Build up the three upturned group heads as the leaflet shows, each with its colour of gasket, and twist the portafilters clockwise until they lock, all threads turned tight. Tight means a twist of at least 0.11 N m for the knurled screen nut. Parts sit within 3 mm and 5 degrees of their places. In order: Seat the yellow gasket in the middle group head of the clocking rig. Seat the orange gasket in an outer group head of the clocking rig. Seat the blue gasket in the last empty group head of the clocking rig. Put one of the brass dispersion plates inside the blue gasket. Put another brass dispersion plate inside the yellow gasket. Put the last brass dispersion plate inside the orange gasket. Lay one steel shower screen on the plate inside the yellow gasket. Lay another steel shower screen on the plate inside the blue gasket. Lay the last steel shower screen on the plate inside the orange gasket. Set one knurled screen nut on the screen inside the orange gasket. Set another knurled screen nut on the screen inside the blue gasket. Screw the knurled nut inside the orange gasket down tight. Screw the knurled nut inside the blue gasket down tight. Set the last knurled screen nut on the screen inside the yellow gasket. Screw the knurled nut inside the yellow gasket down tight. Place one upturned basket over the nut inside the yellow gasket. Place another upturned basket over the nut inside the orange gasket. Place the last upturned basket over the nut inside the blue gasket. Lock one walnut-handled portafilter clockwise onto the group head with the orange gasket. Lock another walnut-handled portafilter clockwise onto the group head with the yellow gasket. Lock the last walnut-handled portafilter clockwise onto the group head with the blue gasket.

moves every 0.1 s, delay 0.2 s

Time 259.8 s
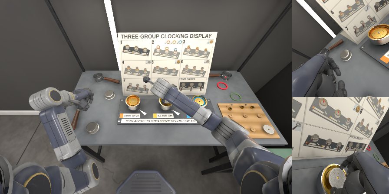C553 R530647355500600500565500576031t515514624i515576625m506544568r490541561l479540554e576611290 L426634336500600501481501402004t518467606i518439608m507457574r490460566l479461560e443631257 E500553

R500503499
hold
hold
hold
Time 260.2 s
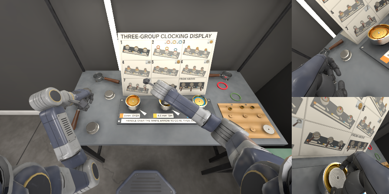C553 R530649355500600500565500576031t515514624i515576625m506544568r490541561l479540554e576611289 L426634336500600500481501402004t518467606i518439608m507457574r490460566l479461560e443631257 E500553

Rt501503500i500498500
R500498499t499500500i500500501
Rt500498500i500502500
R500498499t500497500i500502500
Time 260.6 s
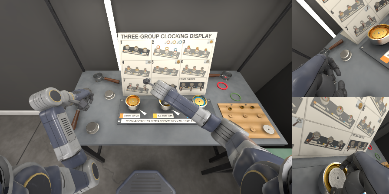C553 R530649355500600500565500576031t515514624i515577625m506544568r490541561l479540554e575611289 L426634336500600500481501402004t518467606i518439608m507457574r490460566l479461560e443631257 E500553

R500498499t500497500i500503499
R500496499t500499500i500499500
R500490499t500492500i500507500m500500502r500500501l500500501
R502485498t500493500m500500504r500500502l500499502
